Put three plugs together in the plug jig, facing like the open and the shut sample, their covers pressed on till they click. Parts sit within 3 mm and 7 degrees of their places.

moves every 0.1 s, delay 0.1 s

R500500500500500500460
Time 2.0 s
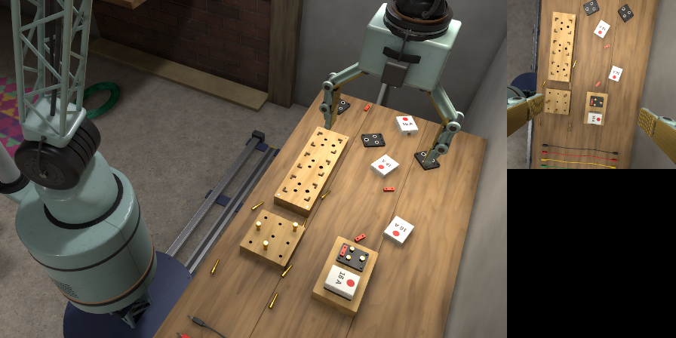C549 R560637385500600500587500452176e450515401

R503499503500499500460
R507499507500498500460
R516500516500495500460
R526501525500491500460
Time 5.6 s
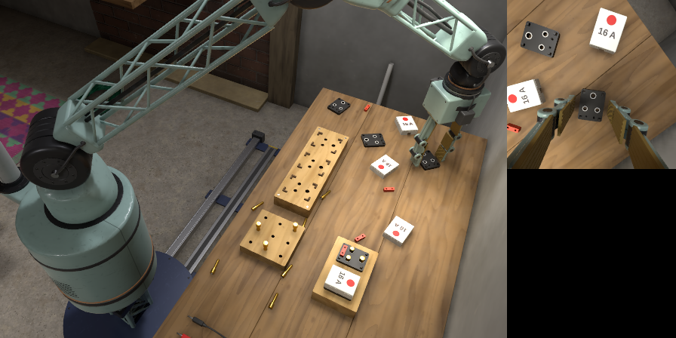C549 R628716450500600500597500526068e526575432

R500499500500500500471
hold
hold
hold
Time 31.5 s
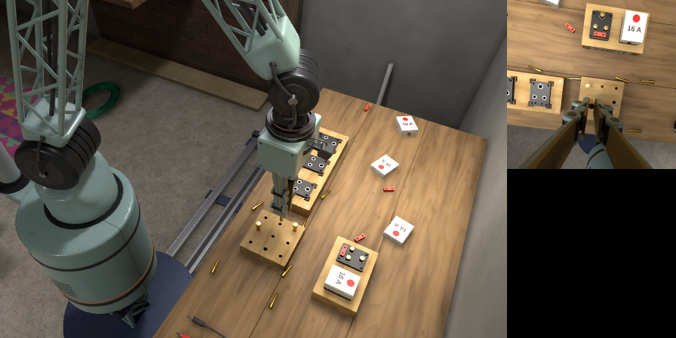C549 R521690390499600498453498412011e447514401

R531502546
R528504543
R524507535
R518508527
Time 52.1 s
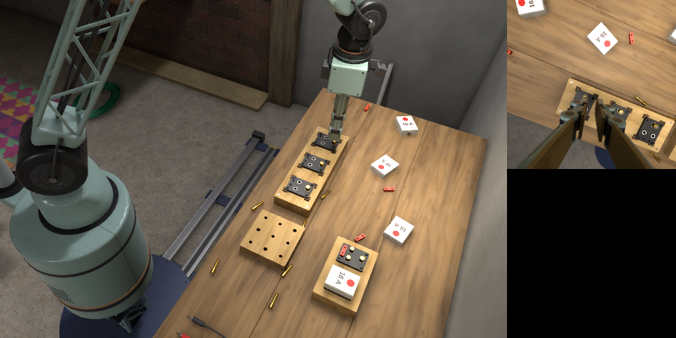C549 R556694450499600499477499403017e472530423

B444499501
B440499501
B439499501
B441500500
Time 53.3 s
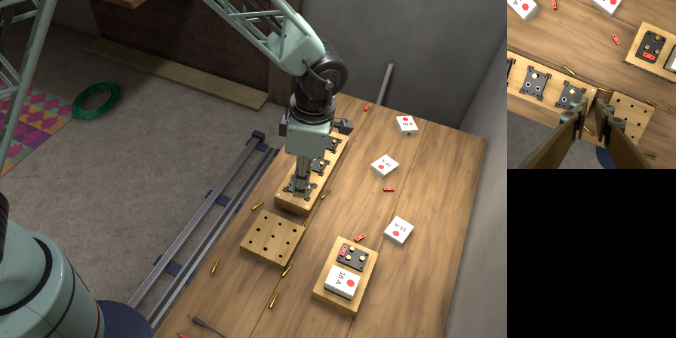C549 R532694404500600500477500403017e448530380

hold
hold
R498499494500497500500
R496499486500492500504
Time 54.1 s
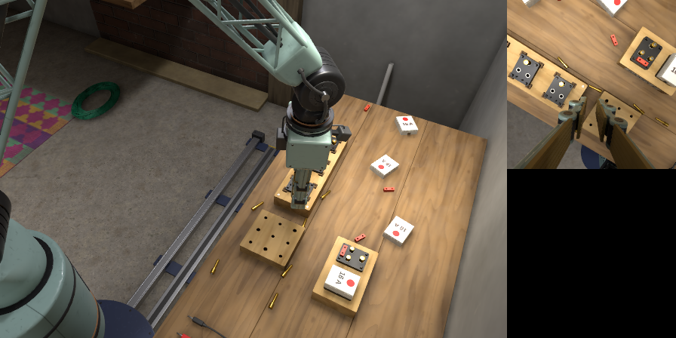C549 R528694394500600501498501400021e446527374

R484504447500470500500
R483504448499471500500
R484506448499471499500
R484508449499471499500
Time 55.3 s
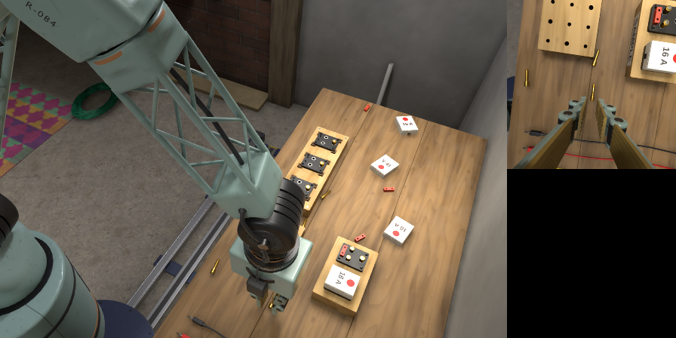C549 R511708338502600505589500455021e445526343

hold
R500500500
R501500500500500500500
hold
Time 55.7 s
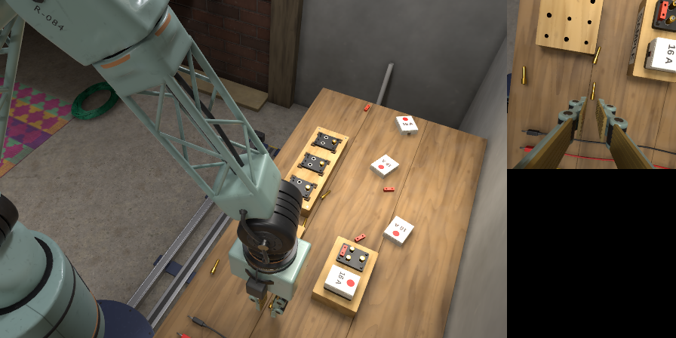C549 R511709338502600504589500455021e445526344

hold
R500508500
R500515501
R500517501
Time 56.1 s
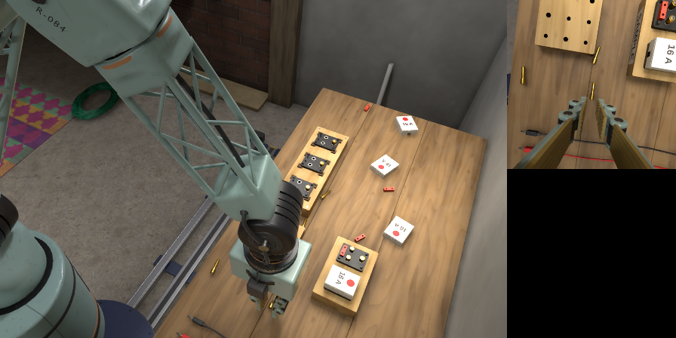C549 R511711338502600504589500455021e448528343

R500512500
R500507499
hold
R500501500500499500490
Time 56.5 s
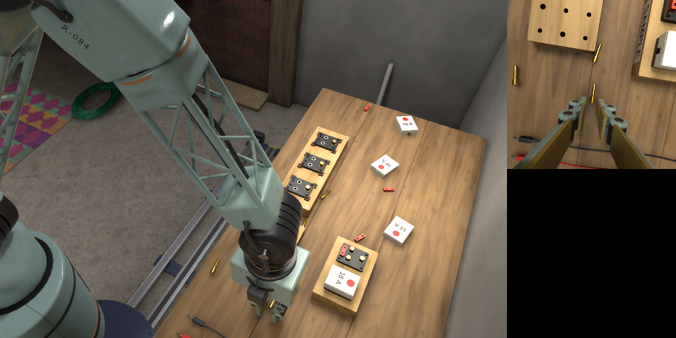C549 R511716338502600504589500455021e451529343

R500501500500500500479
R500501500500500500500
hold
hold
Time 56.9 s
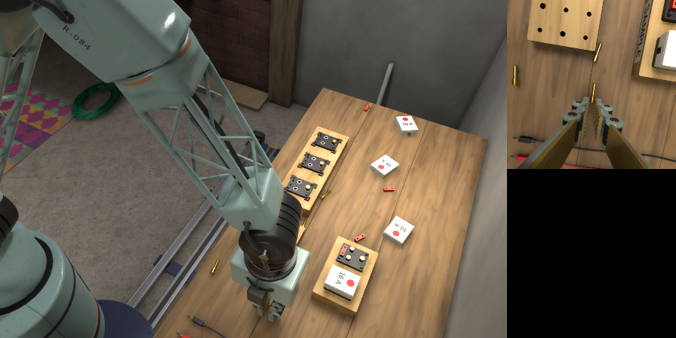C549 R511716338502600504589500455009e451530343

hold
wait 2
R500493501
R501485503500499501500
R504473510498495506500
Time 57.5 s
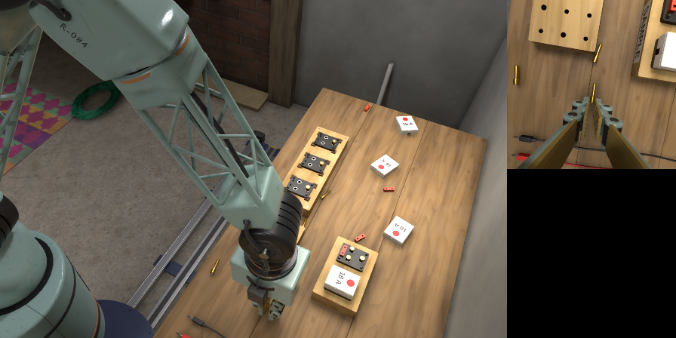C549 R511713338502600504590500456009e448528344

R507467518496491511500
R510469527492488516500
R512476533489485518500
R512482536486484518500
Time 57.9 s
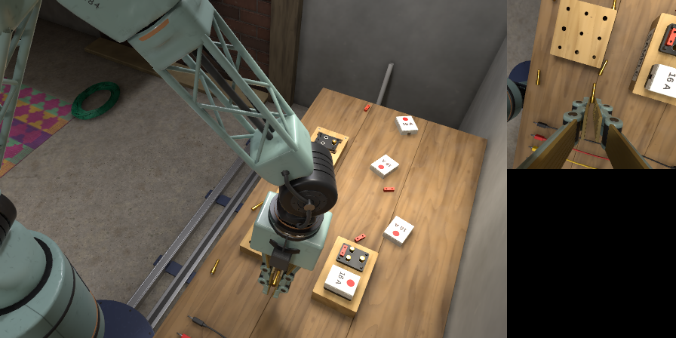C549 R515700348483598492595514471009e451529355

R510485535484484516500
R510489535484484513500
R509493535482484511500
R508494534481484508500
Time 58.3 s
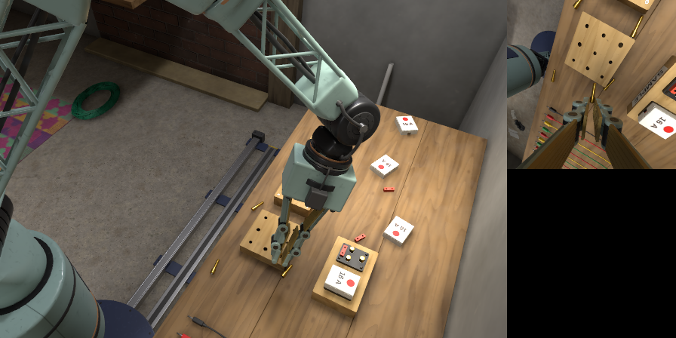C549 R519695363469588464595528488009e462538376

R507496534480483506500
R506496534480482503500
R506498535479481500500
R505498535479480498500
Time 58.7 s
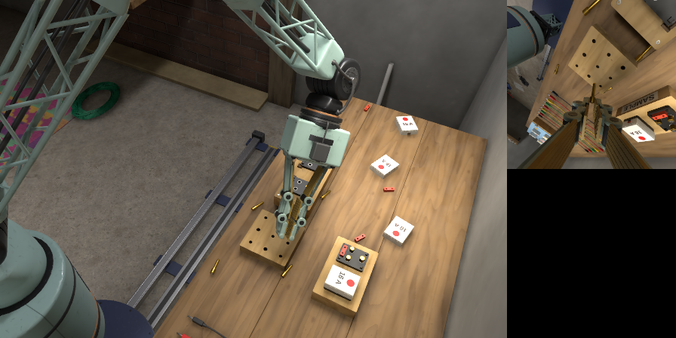C549 R522693378478572434595532504009e465547400

R505499536479478496500
R504500536480476493500
R503501536481474490500
R503501536483472487500
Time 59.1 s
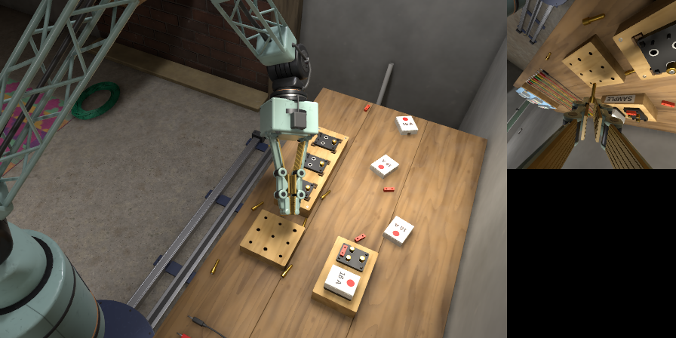C549 R524693392510550414592527527009e460554425

R503502536485470485500
R503503535488468483500
R503504533492467482500
R502505529496468484500
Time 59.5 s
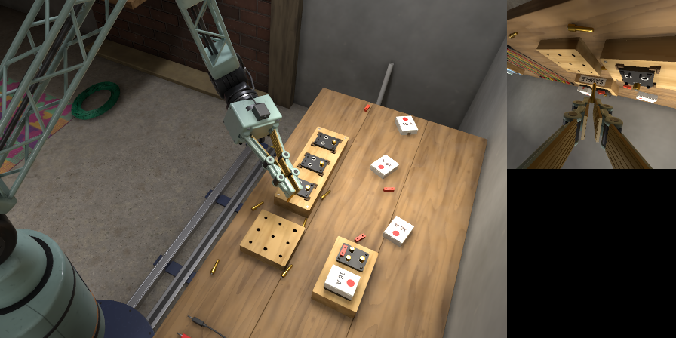C549 R525693407558525423577513563009e449560444

R502506525499472487500
R503507519501477490500
R503507514501483492500
R502506508501489495500
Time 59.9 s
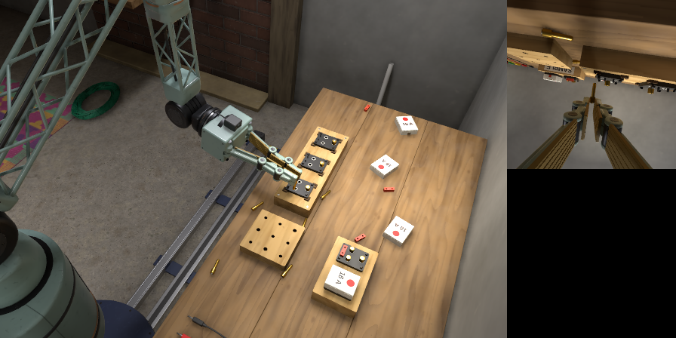C549 R526696416585514449551502586009e449567453

R500505505500494497500
R500503502500498499500
hold
hold
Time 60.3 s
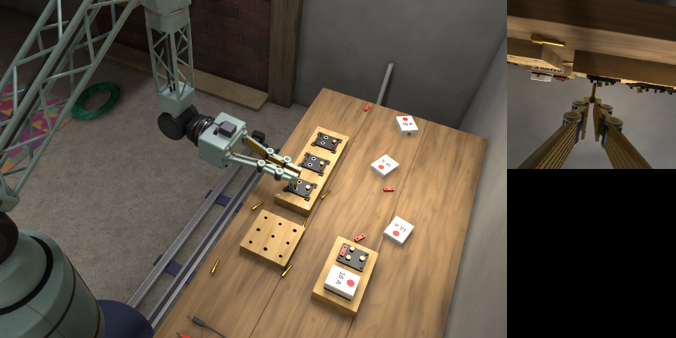C549 R526698418588511454547501588009e450570454

hold
R501501499
R501503499
R501506499
R500509500
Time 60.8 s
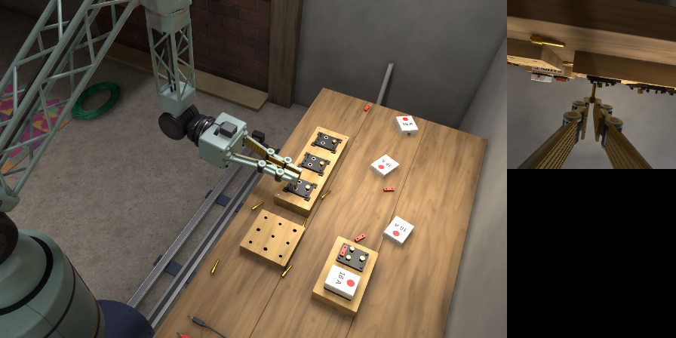C549 R526698417588512453547501588009e451571455

R500512500
R500513500
R500511500
R500508500
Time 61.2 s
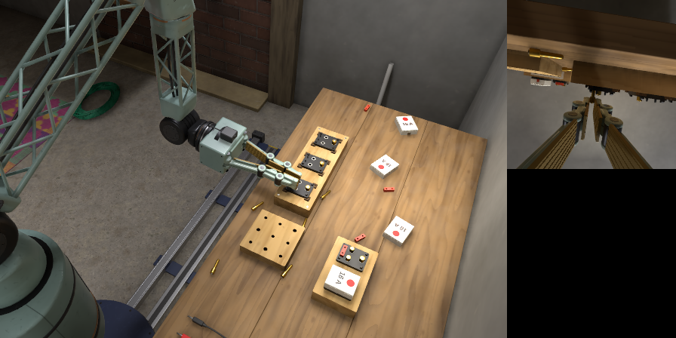C549 R527703417588511453547501588009e453576458

hold
R500501500501500501500
hold
hold
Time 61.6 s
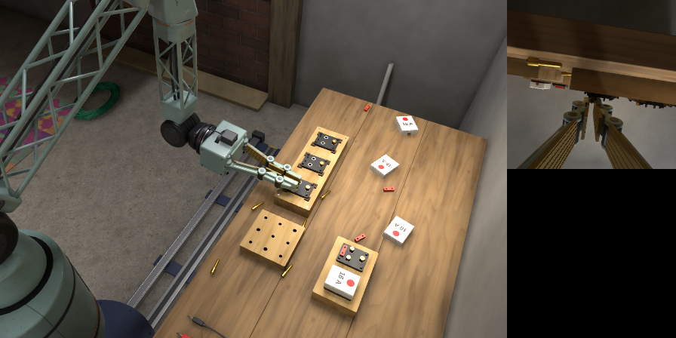C549 R526705417588512453547500588009e453577458

R500500500500500500510
R500500500500500499505
hold
hold
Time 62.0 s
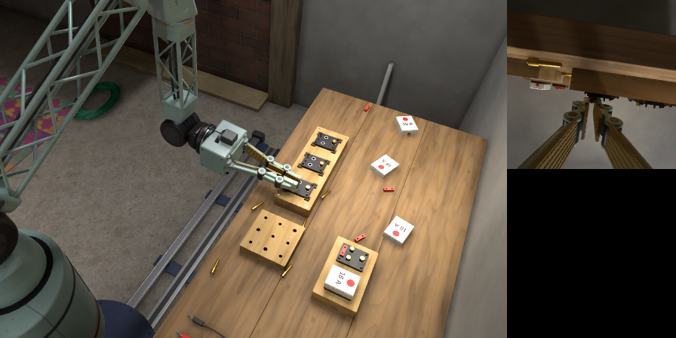C549 R526705417588512453547500588013e453577458

R500499499
R499494499500501501500
R498488498499503502500
R495484495498509504500
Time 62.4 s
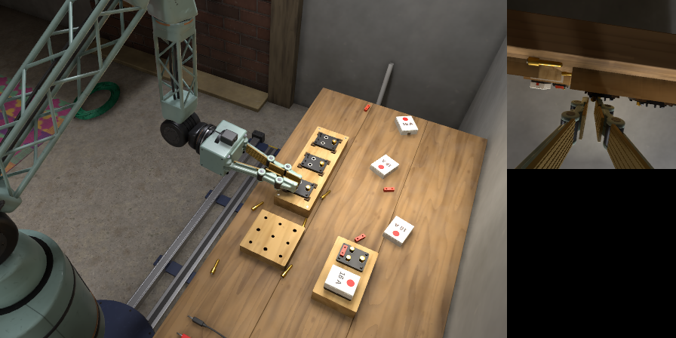C549 R526704417587512453547500588014e453576457

R491486491498516508507
R487487486499524512500
R484489483500528516500
R483491480504531519500
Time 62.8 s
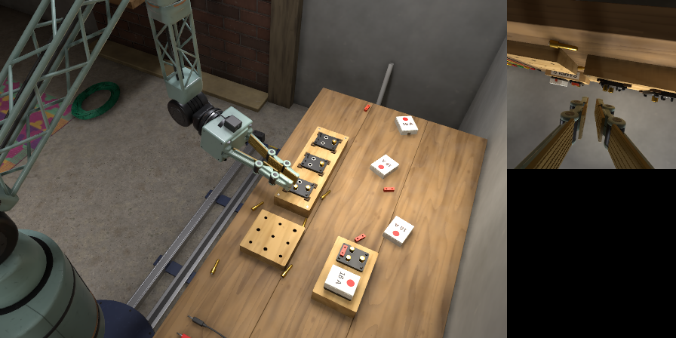C549 R522697412570521431568511572021e447563450

R481492477507533519500
R481494474511533519500
R480496472515532519500
R480496470518529516500
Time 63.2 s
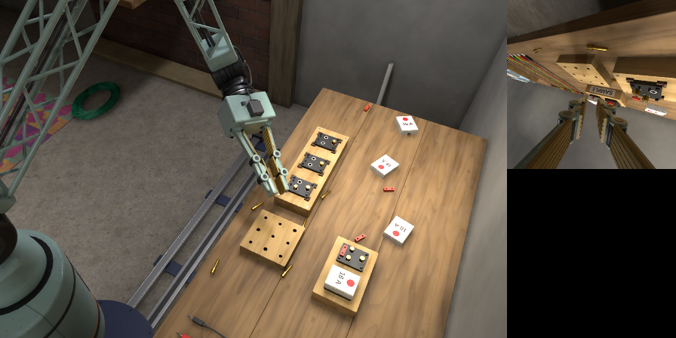C549 R514694403524544413589527538021e452553433

R481497471520527513500
R480498472521525509500
R480500471522523506500
R479500471523521503500
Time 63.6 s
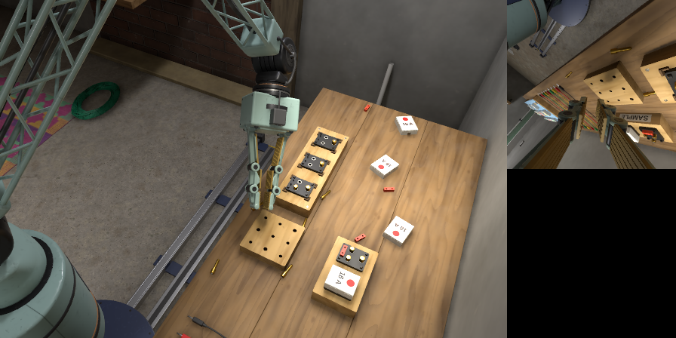C549 R505693390484568428593535513021e455543408

R480501471523520499500
R479502472522519496500
R478503473521517495500
R477505473519516492500
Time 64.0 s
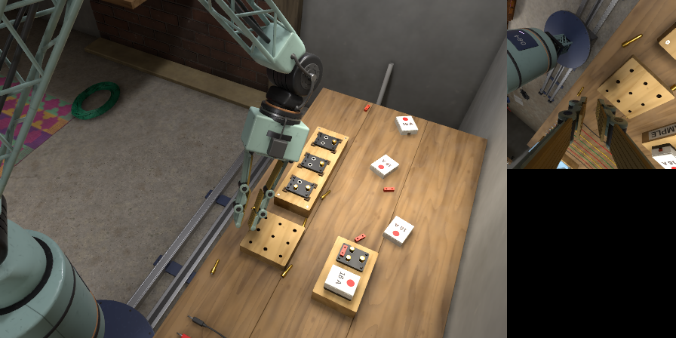C549 R497694378470587460595532498021e448530383

R477507473518515489500
R476508473517515487500
R475512473515515484500
R474517474512515482500
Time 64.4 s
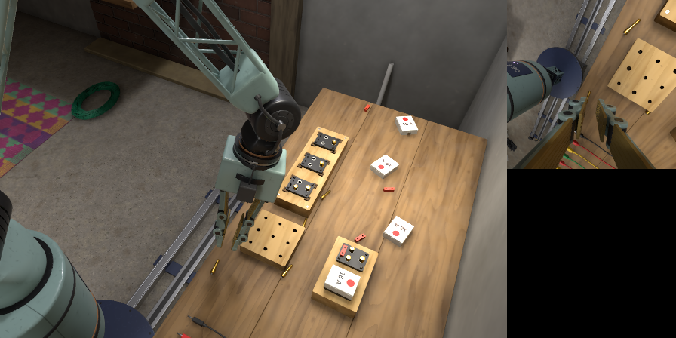C549 R488697368478597488597520485021e436522367

R478520479508513485500
R485521485504509489500
R492519492501505494500
R496513497500502497500
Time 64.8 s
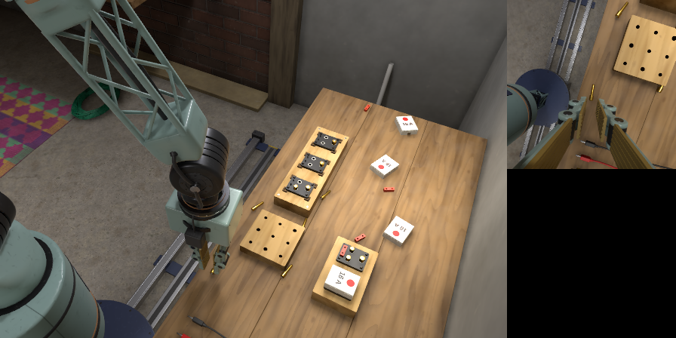C549 R478707359500600505594501467021e426517355

R500507499
hold
hold
hold
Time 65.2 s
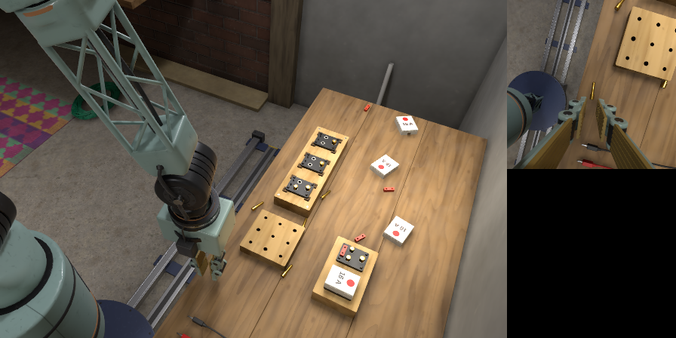C549 R478709358502600505594500466021e428517355

hold
hold
R500501501
hold
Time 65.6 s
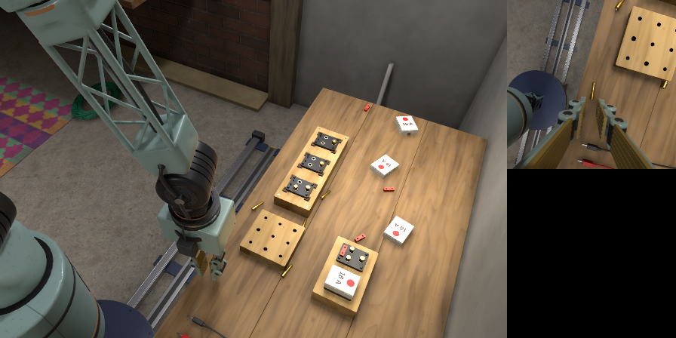C549 R478709358502600504594500466021e428517355

hold
hold
R500507501
R500515501
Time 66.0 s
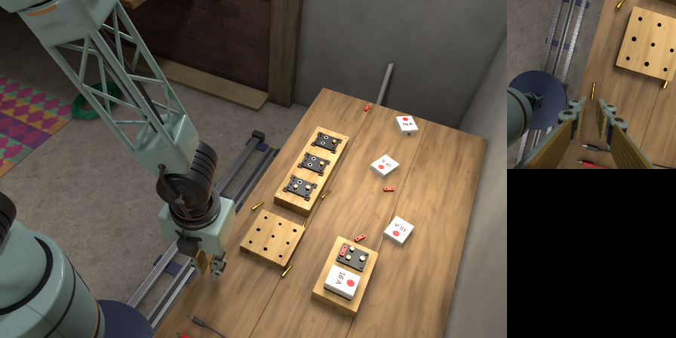C549 R478710358502600504594500466021e429518355

R501517501
R500512500
R500506500
hold
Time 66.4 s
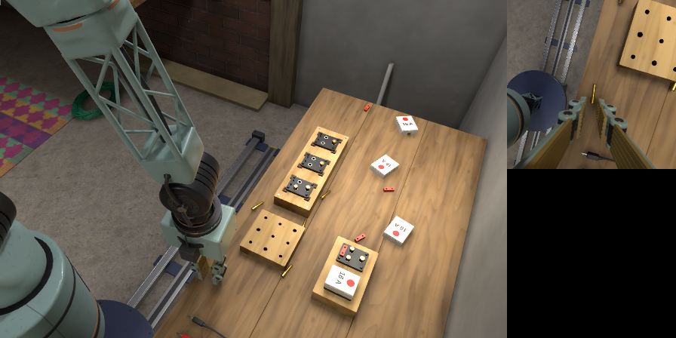C549 R478716359501600504594500466021e435521355

R500501500
R500501500500500500479
hold
hold
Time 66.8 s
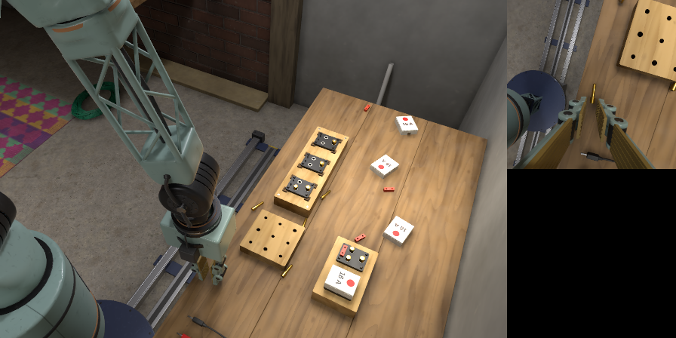C549 R478716359501600504594500466021e436521355

hold
hold
hold
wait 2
R501494500
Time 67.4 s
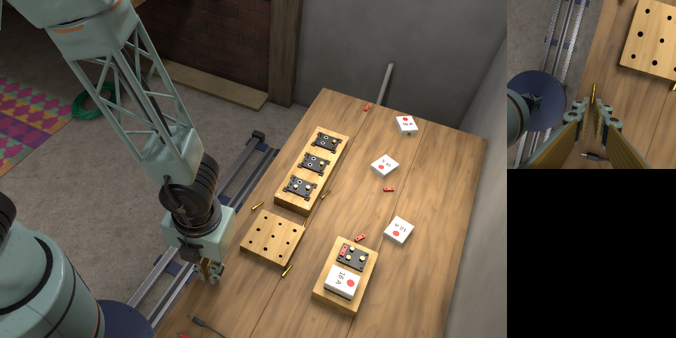C549 R478716359501600504594500466009e436521355

R502485501500499501500
R505473505499497503500
R510465511498494507500
R519463520495489512500
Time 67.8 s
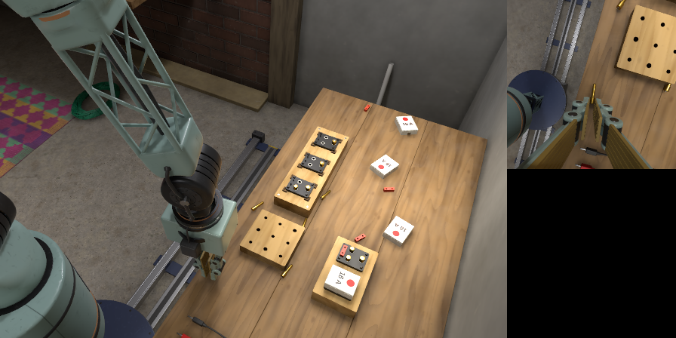C549 R479710359500600504595501468009e430518356

R527465527492484517500
R529473530489483517500
R527481530487484515500
R526487530486484513500
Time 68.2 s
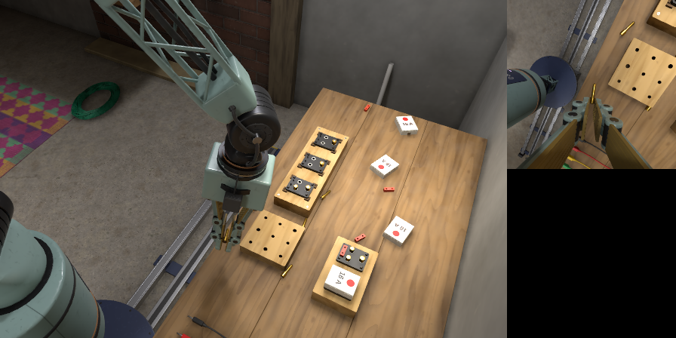C549 R490694371478597487597521489009e436522370

R525490530484484510500
R524493529482484507500
R523494530481483505500
R523496530480483502500
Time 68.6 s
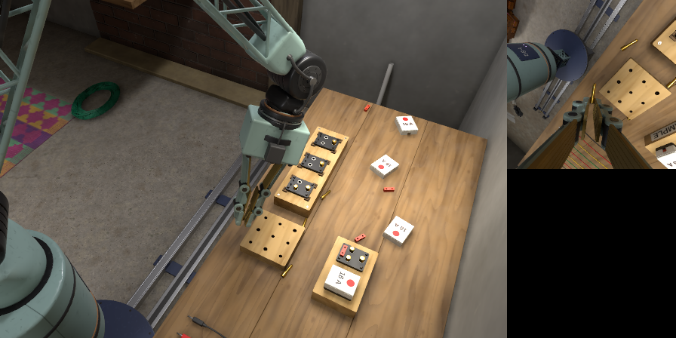C549 R499689382471588463595532503009e447530385

R522498531478482499500
R521499531478480496500
R521500532477478493500
R522501532478477490500
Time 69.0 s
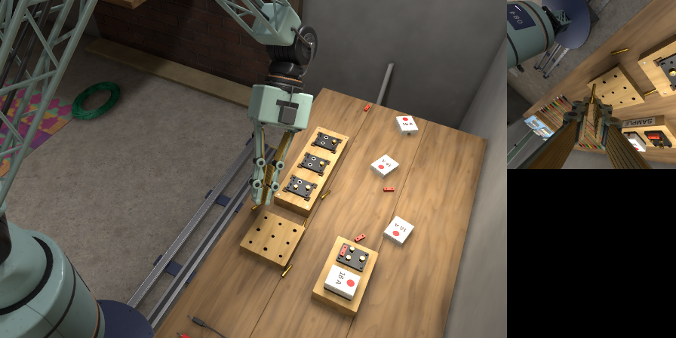C549 R510687396488570430592535519009e452544415

R522503533479475485500
R522505532480472482500
R521507532483470479500
R521509530487470478500
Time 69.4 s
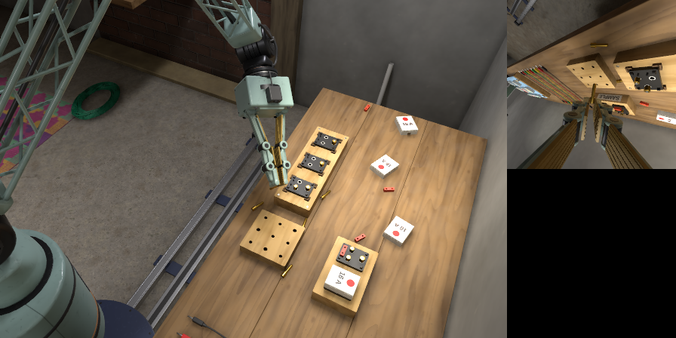C549 R519689410529544415587524542009e447554439

R519510527491471479500
R517512523494473481500
R514513518497478484500
R511514513499483488500
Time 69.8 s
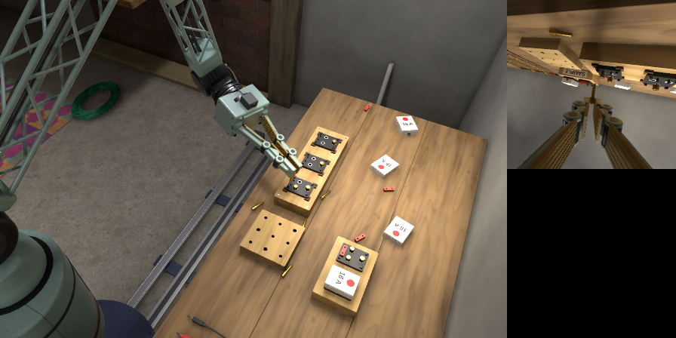C549 R527693421569519431570507572009e446565453

R507513508500489493500
R503512505500494496500
R501507502500497499500
hold
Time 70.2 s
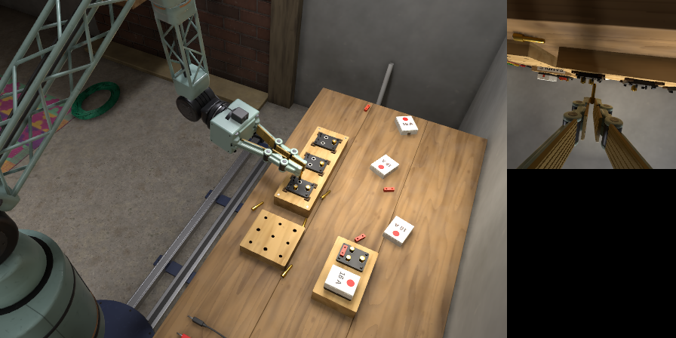C549 R530697424580511441559501580009e448571457

hold
hold
R500501499
R501502499501500500500
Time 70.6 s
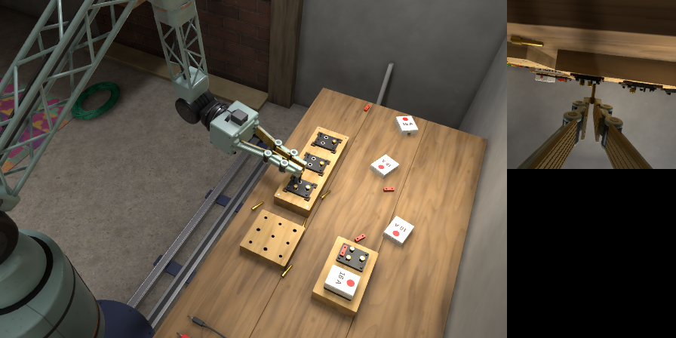C549 R530698424581512442558501581009e449572457

R501506499
R500509500
R500511500
R499511500
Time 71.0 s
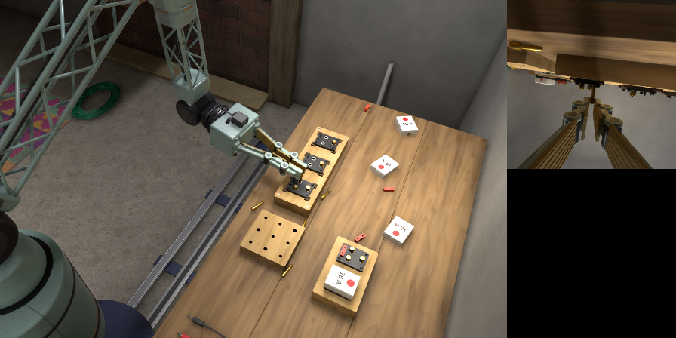C549 R530700423581512442558500581009e450573458

R500510500
R500507500
R500504500
hold
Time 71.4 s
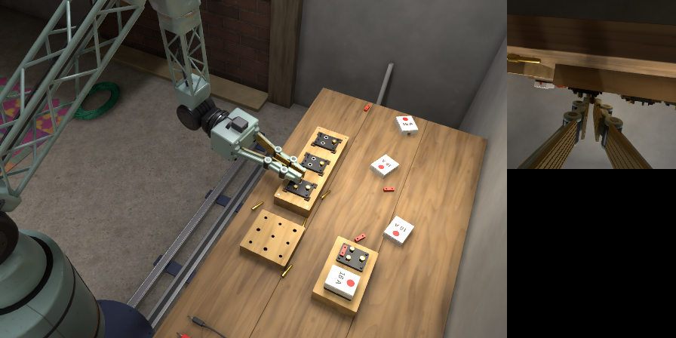C549 R530704423581512442559500581009e451577460

R500500500
hold
hold
hold
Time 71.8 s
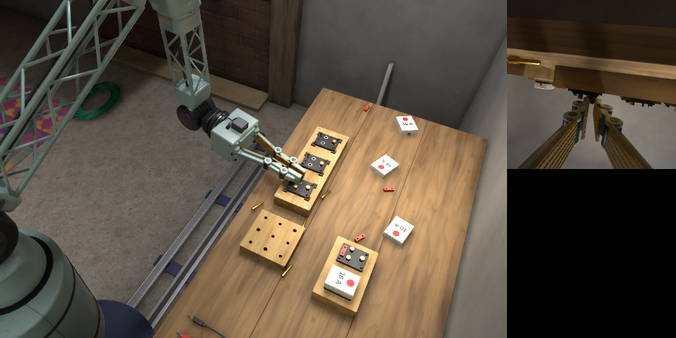C549 R530705423581512442558500581009e451577460

R500500500500500500510
R500500500500500500505
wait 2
R500497500500501500500
R500491499
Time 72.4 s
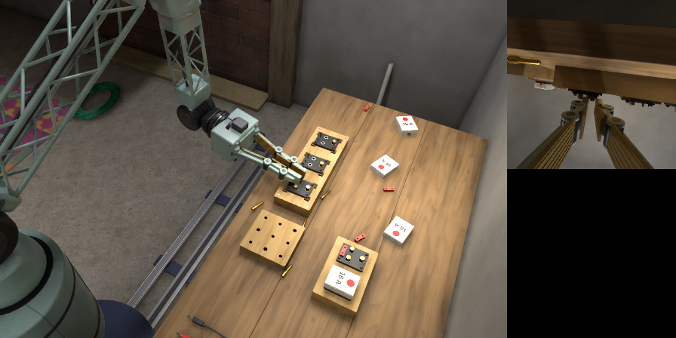C549 R530705423581512442558500581014e451577460

R499486495501506503500
R499485488502514507500
R499486481505523511507
R498488475508529513500
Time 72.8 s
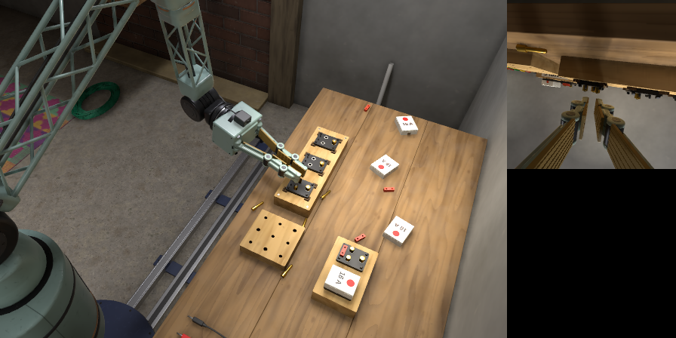C549 R529699420571518431569503572014e450568453

R498490470512533515500
R498493467516534515500
R498494466519532513500
R497496466520529511500
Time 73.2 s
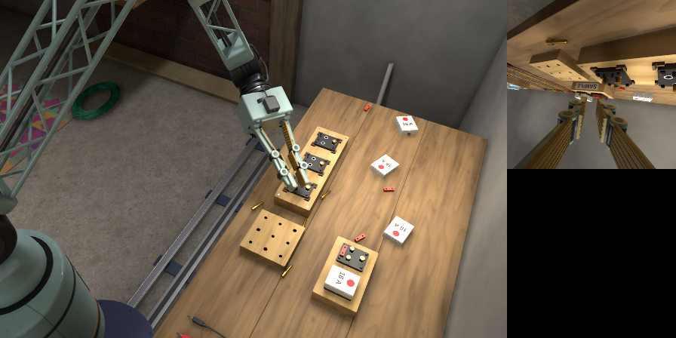C549 R529695409532540414592510539021e455561439

R497497466521527508500
R497498465522525505500
R496498465522524502500
R496500466522523499500
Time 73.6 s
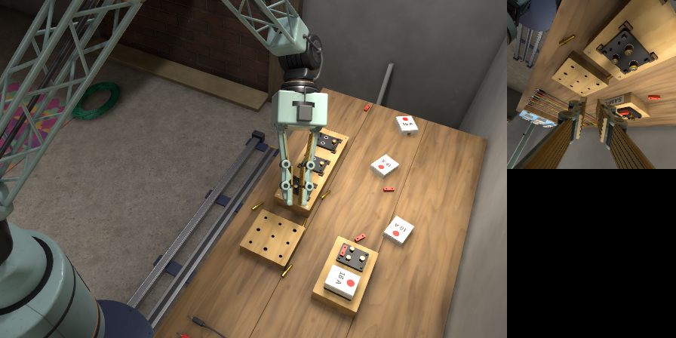C549 R527694393489570429599516500021e464550409

R495502466522521497500
R493502466522520495500
R492504466521520492500
R492505467521519489500
